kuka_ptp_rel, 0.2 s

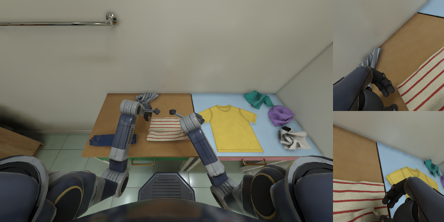R joints 20 6 -49 110 -28 -96 57, 425 -147 851, 0 0 -100, 82 -57 0, 20, tips 15 29 124, 24 64 125, 6 64 125, -10 40 66, -21 39 60. L joints -4 14 -9 105 1 -86 6, 472 113 864, -9 -2 -100, -99 14 8, 21, tips 15 -29 124, 24 -64 125, 7 -65 125, -10 -40 66, -21 -39 60. Torso joints 597. Base. Head 0 54. Camera 105 0 1448, 58 0 -81, 0 -100 0

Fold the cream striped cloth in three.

R: PTP_REL {A1 0.03, A2 -0.68, A3 0.01, A4 -0.74, A5 -0.43, A6 1.14, A7 0.38}
R: GRIP(20.3)
